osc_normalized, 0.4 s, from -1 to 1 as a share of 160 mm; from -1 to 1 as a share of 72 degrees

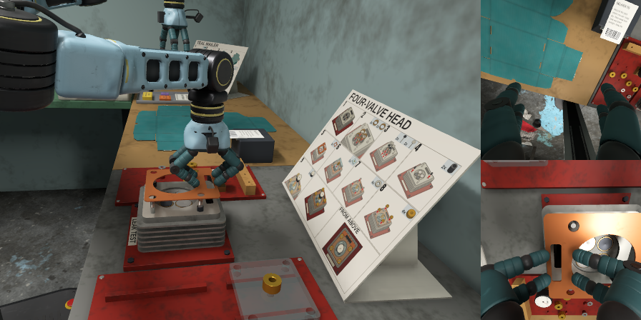R 402 -387 905, 0 -1 -100, -96 29 -1, 26, tips 18 -21 109, 19 22 110, -19 22 110, -19 -21 109. L 518 134 1089, 0 0 -100, 0 -100 0, 112, tips 19 66 131, 19 -66 131, -19 -66 131, -19 66 131. Base. Camera 155 -934 1213, 47 80 -38, 87 -48 7

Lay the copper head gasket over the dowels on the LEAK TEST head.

[0.001, 0.000, -0.088, 0.000, 0.000, 0.000, 0.79, 0.000, 0.000, 0.000, 0.000, 0.000, 0.000, 0.000, 0.000, 0.000, 0.000, 0.000, 0.000, 0.000, 0.000, 0.000, 0.000, 0.000, 0.000, -1.00, 0.000, 0.000, 0.000, 0.000, 0.000, 0.000, 0.000, 0.000, 0.000, 0.000, 0.000, 0.000, 0.000, 0.000, 0.000]
